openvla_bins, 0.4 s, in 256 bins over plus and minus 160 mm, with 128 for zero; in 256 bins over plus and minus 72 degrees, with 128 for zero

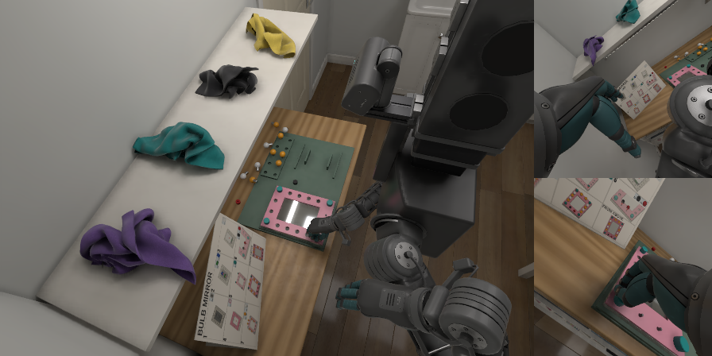R 208 242 1244, 10 55 83, -96 -15 22, 0, tips 28 52 117, 22 57 124, 6 60 125, -10 43 56. L 213 253 616, 11 54 84, 93 25 -28, 96, tips 15 12 123, 21 -106 124, 4 -106 125, -13 -107 122. Base. Camera 1250, -11 -54 -84

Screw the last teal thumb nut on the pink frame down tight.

128 128 128 132 151 163 1 128 130 127 128 127 127 127 127 127 128 128 128 128 128 128 128 128 128 255 128 128 128 128 128 128 128 128 128 128 128 128 128 128 128
